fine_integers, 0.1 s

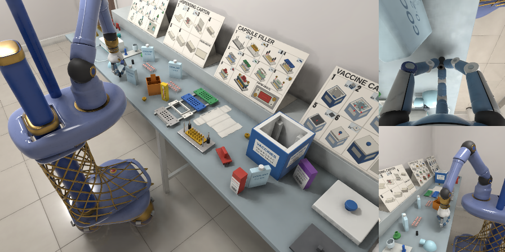R 337 326 40, 2 1 -100, -86 50 -1, 9, tips 0 -14 145, 10 6 144, -10 6 144. Base. Camera -156 -1031 906, 44 57 -69, 79 -61 0
33740,32622,4031,-15561,27086,-45,938,0,-1429,14484,998,628,14407,-1023,624,14445,0,0,0

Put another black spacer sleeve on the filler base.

33726,32427,8304,-15111,27119,-71,0,0,-313,13942,-262,-180,13543,378,-183,13557,-1,13,-1
